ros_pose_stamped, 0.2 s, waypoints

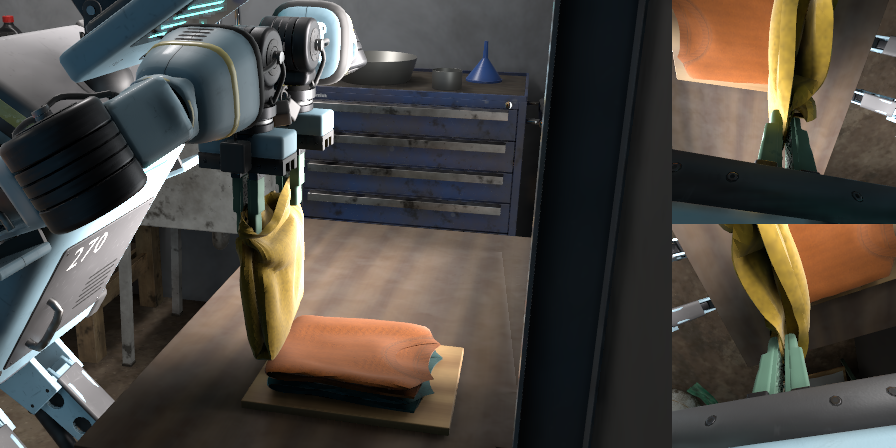R 387 -118 240, 0 -1 -100, 100 -6 0, 4. L 398 14 240, 0 0 -100, -100 5 0, 5. Base. Camera 738 -1032 575, -24 92 -32, 97 26 1
right_pose: {position: {x: 0.3871, y: -0.1185, z: 0.2402}, orientation: {x: 0.729, y: 0.684, z: -0.002, w: 0.002}}
right_gripper: {position: 0.0044}
left_pose: {position: {x: 0.3979, y: 0.0139, z: 0.2404}, orientation: {x: 0.689, y: -0.725, z: 0.001, w: 0.001}}
left_gripper: {position: 0.0053}
base: {forward: 0.0000, left: 0.0000, turn_left: 0.000}

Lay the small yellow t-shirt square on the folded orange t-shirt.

right_pose: {position: {x: 0.3873, y: -0.1186, z: 0.2351}, orientation: {x: 0.731, y: 0.682, z: -0.005, w: -0.003}}
right_gripper: {position: 0.0028}
left_pose: {position: {x: 0.3994, y: 0.0137, z: 0.2348}, orientation: {x: 0.684, y: -0.729, z: -0.003, w: 0.004}}
left_gripper: {position: 0.0042}
base: {forward: 0.0000, left: 0.0002, turn_left: 0.000}
